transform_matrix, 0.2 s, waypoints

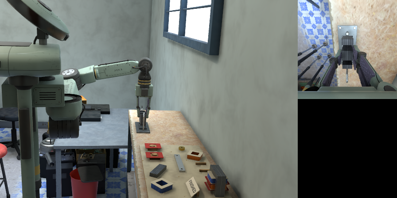R 614 297 75, 0 0 -100, 99 -17 0, 28. Base. Camera 201 -1258 531, 27 94 -23, 96 -26 5
matrix: 0.171 0.985 -0.002 0.614 0.985 -0.171 -0.002 0.297 -0.002 -0.001 -1.000 0.075; gripper: 0.028
base: 0.000 0.000 0.000

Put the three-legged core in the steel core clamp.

matrix: 0.171 0.985 -0.001 0.614 0.985 -0.171 -0.001 0.297 -0.002 -0.001 -1.000 0.078; gripper: 0.018
